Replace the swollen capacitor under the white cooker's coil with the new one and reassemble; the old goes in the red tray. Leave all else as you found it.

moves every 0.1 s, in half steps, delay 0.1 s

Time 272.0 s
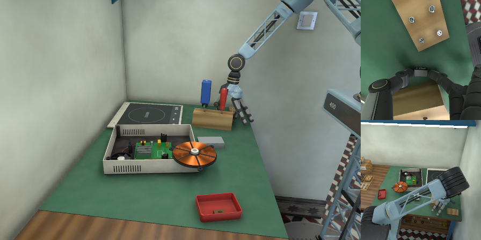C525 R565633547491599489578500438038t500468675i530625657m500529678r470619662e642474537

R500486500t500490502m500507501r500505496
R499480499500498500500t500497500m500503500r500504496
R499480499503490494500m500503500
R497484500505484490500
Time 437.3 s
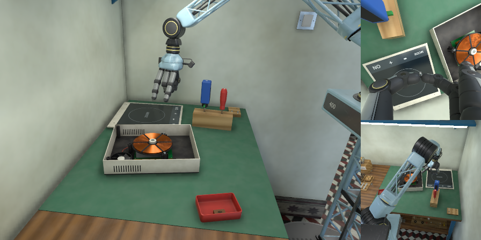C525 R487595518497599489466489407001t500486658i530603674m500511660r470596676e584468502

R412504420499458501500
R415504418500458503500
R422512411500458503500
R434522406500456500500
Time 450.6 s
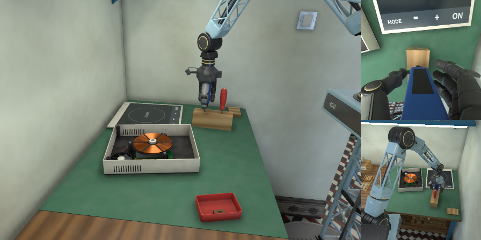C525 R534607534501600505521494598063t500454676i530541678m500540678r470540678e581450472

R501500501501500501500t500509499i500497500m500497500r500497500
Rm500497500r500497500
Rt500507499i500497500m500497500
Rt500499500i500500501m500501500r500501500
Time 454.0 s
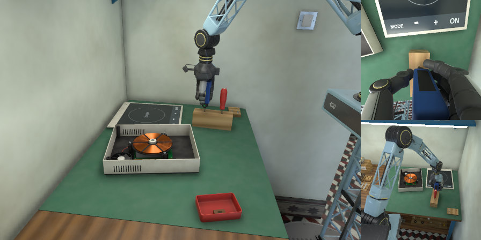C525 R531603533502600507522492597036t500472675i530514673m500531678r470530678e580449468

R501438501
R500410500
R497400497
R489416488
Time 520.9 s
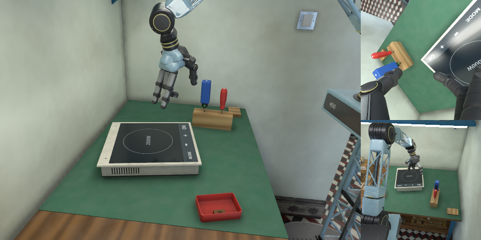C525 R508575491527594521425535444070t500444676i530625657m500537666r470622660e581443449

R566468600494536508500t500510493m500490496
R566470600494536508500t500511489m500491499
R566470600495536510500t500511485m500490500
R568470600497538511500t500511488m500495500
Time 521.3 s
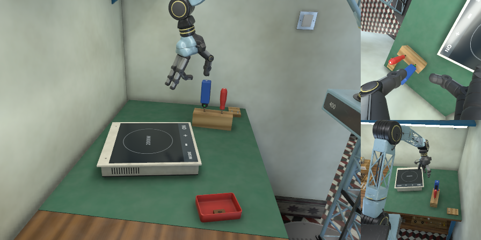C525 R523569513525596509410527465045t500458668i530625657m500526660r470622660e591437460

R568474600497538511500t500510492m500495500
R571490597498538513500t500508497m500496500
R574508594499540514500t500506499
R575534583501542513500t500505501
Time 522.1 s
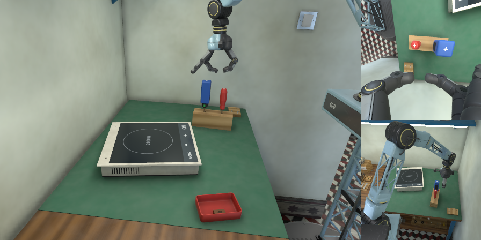C525 R553579549507600497403507525021t500475658i530625657m500519660r470622660e601438479

R558600537505536512500t500501499m500498499
R558600534507536510500t500503498i500497502m500493497r500501499
R558598534508534512500t500502500i500499500m500500499r500503497
R551590530507532510500t500502499i500499501m500498499r500502498
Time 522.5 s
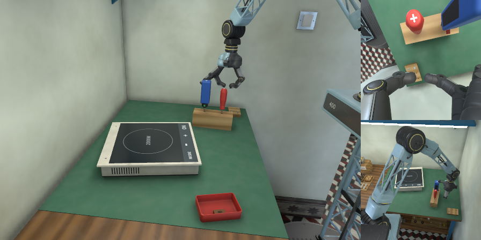C525 R566601558499600500414499551014t500478657i530623658m500515659r470621660e601445491

R544578528507528507500t500501501i500502498m500503502r500505496
R533558522505520506500m500502501
R522538512504514504500
R512520505r500501499
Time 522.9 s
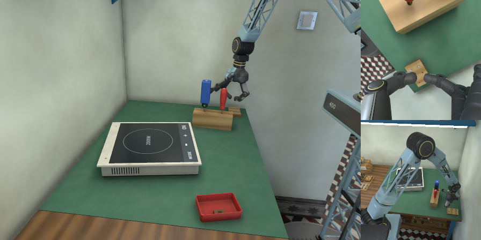C525 R575617563494600505425492566015t500479658i530624657m500517660r470624657e602451501

hold
R500498500501500501500
R500498500
hold
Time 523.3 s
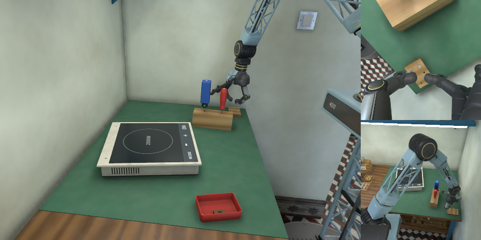C525 R576618564493600506427491567015t500479658i530624657m500518660r470625657e603452501

hold
hold
hold
R497500500
hold
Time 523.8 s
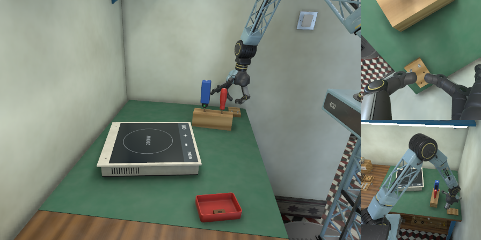C525 R575618564493600506427491567015t500479658i530624657m500518660r470625657e603452501

hold
hold
R501514499
R501530499
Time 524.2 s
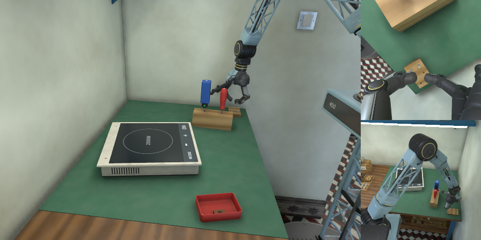C525 R575619564493600506427491567015t500479658i530624657m500518660r470625657e603452502

R501534499501500499500
R501526499
R501514499
hold
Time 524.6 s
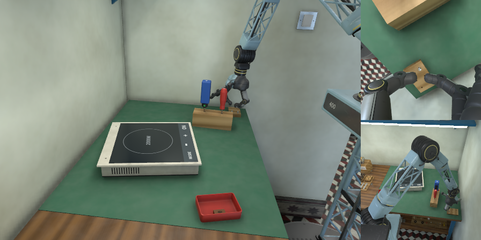C525 R576625563494600506426491567015t500479658i530624657m500518660r470625657e601456505

hold
hold
R497514500t500501500
R494530500497500500500
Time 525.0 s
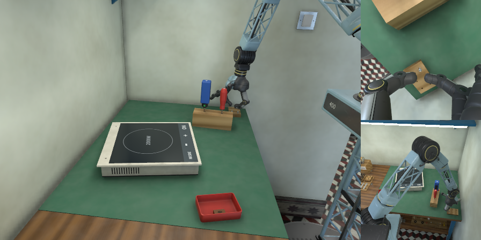C525 R576625564493600507426491567015t500479658i530624657m500518660r470625657e601457506

R496532501
R499522501500500500500
R501510499
R499504499
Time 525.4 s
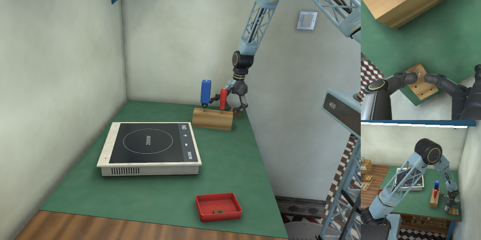C525 R575631564494600506426492567015t500480658i530624657m500518660r470625657e599460509

hold
hold
R500498500t500502500m500498500
Rt500505500m500495500
hold
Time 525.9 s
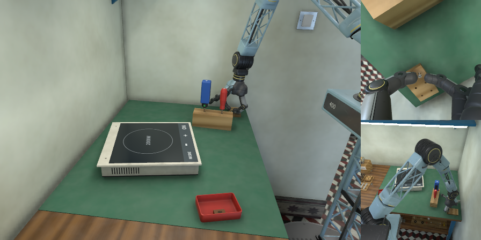C525 R575631564494600506426491567011t500482658i530624657m500516660r470625657e599460509

Rt500504500m500495500
Rt500504500m500495500
Rt500504500m500495500
Rt500504500m500495500
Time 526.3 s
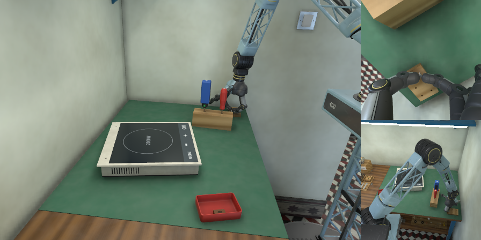C525 R575631564494600506426491567002t500486658i530624657m500511661r470625657e600460509

Rt500500498i500499501m500498498r500499501
Rt500501498i500496503m500495496r500495504
Rt500502497i500493506m500493495r500493506
Ri500492506m500494496r500493506
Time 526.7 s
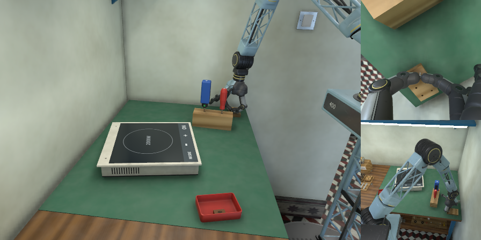C525 R575631564494600506426492567002t500485658i530620661m500510660r470620661e599460509

Rt500505498i500492506m500493497r500492506
Ri500492506r500492506
Ri500492505r500492506
Ri500492505r500492505
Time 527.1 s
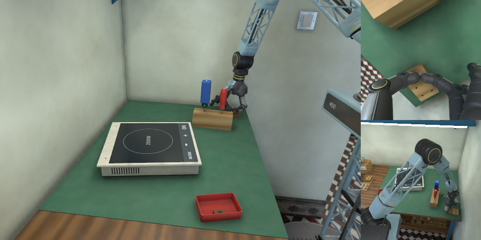C525 R575631564494600506426492567001t500486659i530610668m500510660r470611668e600460509

Ri500492505r500492505
R500498500i500493504m500493496
R500494500i500493504r500494504
R500492500i500493504r500495503
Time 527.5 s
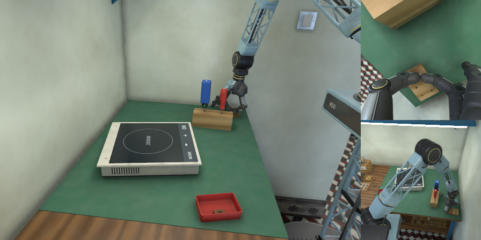C525 R575631564494600506426491567001t500486659i530602672m500510660r470604672e600460508

R501490499
R501488499i500494503r500499500
R500484500
R500480500r500499500
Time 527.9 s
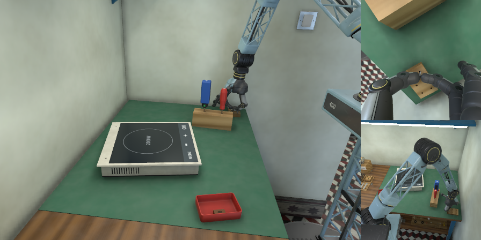C525 R575628564494600506426491567001t500486659i530595676m500510660r470600674e600458507

R497476500r500497501
R483464496
R465452491500502500500r500496501
R447434486500504500500
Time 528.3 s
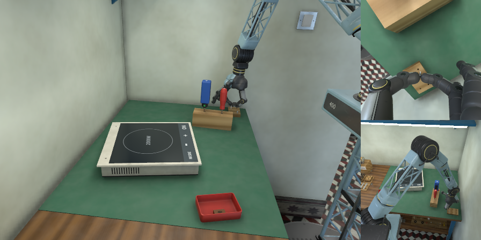C525 R571621563493600506427491568001t500486659i530595676m500510660r470597675e600454501

R434418484500506500500
R429408484500506497500
R427408482500506497500
R426408483500506500500
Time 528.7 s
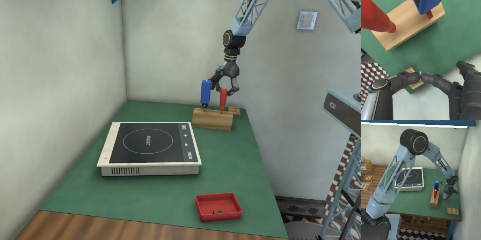C525 R556601559494600506430491571001t500486659i530595676m500510660r470595676e595446486

R429410484500506500500e486476440
R427410482500506500500e486480443
R423416475500506500500
R420426462500506500500
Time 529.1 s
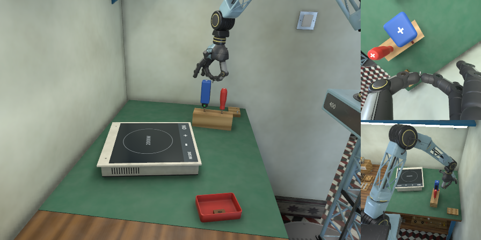C525 R540582555494600507433491574001t500486659i530595676m500510660r470595676e593441474

R416444446500506500500
R416468430500506500500
R421490418500506500500
R427512410500506500500
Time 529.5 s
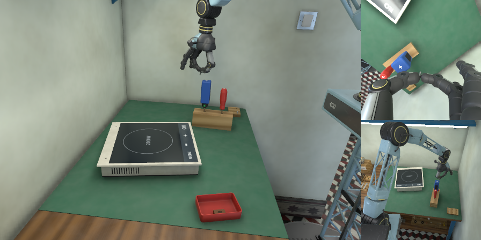C525 R520574538494600507438491578001t500486659i530595676m500510660r470595676e588440463

R431524406500506500500
R434528406500506500500
R435530407500506500500
R437530406500506500500
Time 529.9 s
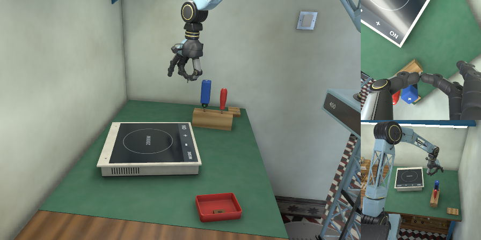C525 R507580520495600507441491580001t500486659i530595676m500510660r470595676e581443452

R436530405500506500500
R436530405500504500500
R434530406500504500500
R434530406500506503500
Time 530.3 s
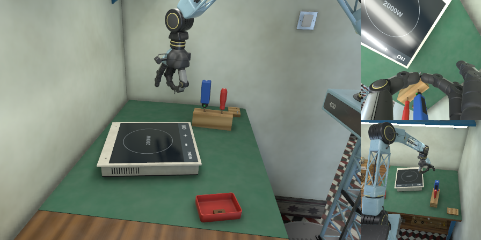C525 R490587496496600508445491583001t500486659i530595676m500510660r470595676e573449441

R434528406500506503500
R437530406500504500500
R434530406500506500500
R434530406500506500500
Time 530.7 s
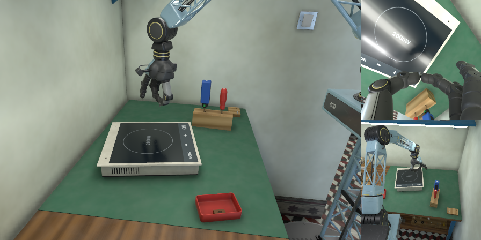C525 R478593478496600508448491585001t500486659i530595676m500510660r470595676e565456430

R435528407500506503500e465546443
R435530407500506503500e468548443
R436530405500504500500
R434530406500504500500
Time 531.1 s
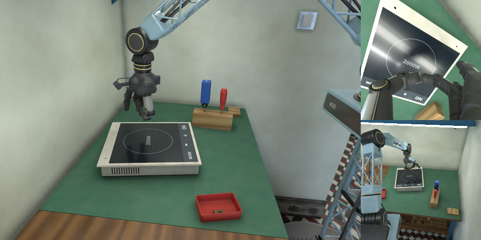C525 R464599457496600508452491587001t500486659i530595676m500510660r470595676e557467418

R434530406500506503500
R434530406500506503500
R437528409501506501500
R442528418500504500500
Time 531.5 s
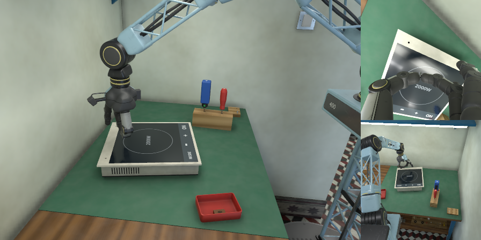C525 R449606437497600509456491589001t500486659i530595676m500510660r470595676e551481409

R451528431499504501500
R468530456
R484528479
R495518494
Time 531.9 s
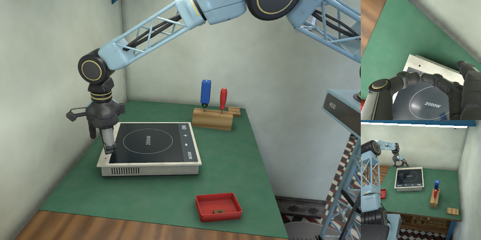C525 R442612426497600508457491590001t500486659i530595676m500510660r470595676e546491405

hold
hold
hold
R500500500
